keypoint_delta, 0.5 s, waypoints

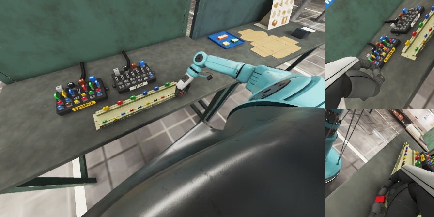R 116 527 442, 0 100 0, -87 0 -50, 6, tips 18 31 106, 18 61 108, 6 44 69. L -428 290 -6, 0 100 0, 21 0 -98, 0, tips 33 -78 95, 29 -110 121, 6 -40 64. Base. Camera 528, 0 84 54, 100 0 0

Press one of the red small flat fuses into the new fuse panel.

R504498495494500503502500507t499501499i501497499m500500500 L500500500t500500500i500501500m500500500
